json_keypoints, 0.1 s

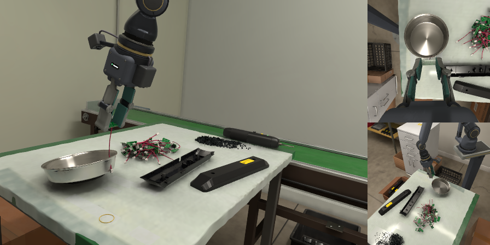R 420 86 144, -25 24 -94, 70 72 0, 31. Camera 407 -451 261, 27 94 -21, 96 -26 8
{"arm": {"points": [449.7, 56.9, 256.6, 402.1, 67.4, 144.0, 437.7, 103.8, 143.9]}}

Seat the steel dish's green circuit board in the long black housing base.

{"arm": {"points": [450.6, 56.5, 257.5, 413.7, 77.8, 144.9, 428.1, 92.6, 144.9]}}
